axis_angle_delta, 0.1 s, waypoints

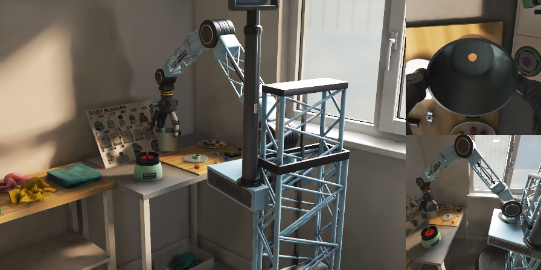R 792 91 153, 0 -1 -100, 99 14 0, 106, tips 0 -68 176, 30 104 172, 0 62 178, -30 101 174. Base. Camera -1301 1128 776, 83 -49 -27, -51 -86 0

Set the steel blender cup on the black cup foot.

position: -2.9 3.2 6.9; rotation: -0.01 0.03 -1.00 2.4; gripper: 9.2; thumb: 0.0 2.1 0.0; index: 0.0 -0.1 0.0; middle: 0.0 -3.5 -0.4; ring: 0.0 -0.2 0.1
base: 0.0 0.0 0.0
